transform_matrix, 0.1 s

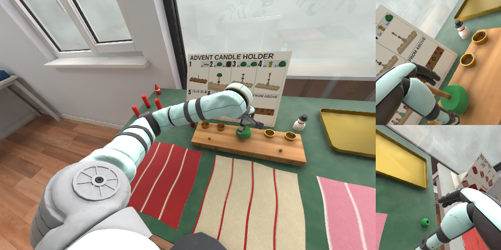R 611 -401 161, 0 0 -100, 97 -26 0, 81, tips 13 -10 103, 18 89 104, 3 90 105. L 557 182 95, -2 0 -100, -100 -3 2, 68, tips 12 1 105, 18 -80 105, 3 -80 105. Base. Head 42 36. Camera 183 58 511, 44 54 -72, 65 -74 -16
right matrix: 0.261 0.965 0.002 0.611 0.965 -0.261 -0.002 -0.401 -0.001 0.002 -1.000 0.161; gripper: 0.081; thumb: 0.013 -0.010 0.103; index: 0.018 0.089 0.104; middle: 0.003 0.090 0.105
left matrix: 0.026 -1.000 -0.016 0.557 -1.000 -0.026 0.004 0.182 -0.004 0.016 -1.000 0.095; gripper: 0.068; thumb: 0.012 0.001 0.105; index: 0.018 -0.080 0.105; middle: 0.003 -0.080 0.105
base: 0.000 0.000 0.000
head: 0.732 0.630

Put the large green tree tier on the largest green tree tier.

right matrix: 0.261 0.965 0.002 0.610 0.965 -0.261 -0.003 -0.401 -0.002 0.002 -1.000 0.161
left matrix: 0.026 -1.000 -0.016 0.556 -1.000 -0.026 0.005 0.182 -0.005 0.016 -1.000 0.116
